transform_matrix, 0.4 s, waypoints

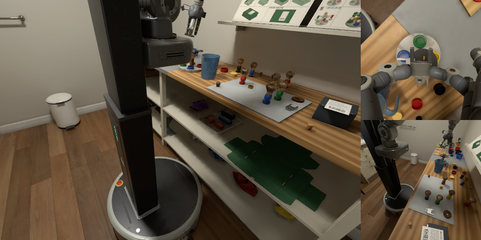R 520 434 1095, -9 24 -97, 67 73 12, 28, tips 0 -27 158, 30 95 176, 0 24 160, -30 96 176. Base. Camera -251 -608 1226, 47 69 -55, 84 -55 3
matrix: -0.734 0.674 -0.086 0.520 0.641 0.729 0.241 0.434 0.225 0.122 -0.967 1.095; gripper: 0.028; thumb: 0.000 -0.027 0.158; index: 0.030 0.095 0.176; middle: 0.000 0.024 0.160; ring: -0.030 0.096 0.176
base: 0.000 0.000 0.000

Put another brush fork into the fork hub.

matrix: -0.716 0.693 -0.086 0.521 0.654 0.709 0.264 0.463 0.244 0.133 -0.961 1.032; gripper: 0.013; thumb: 0.000 -0.022 0.156; middle: 0.000 0.015 0.157
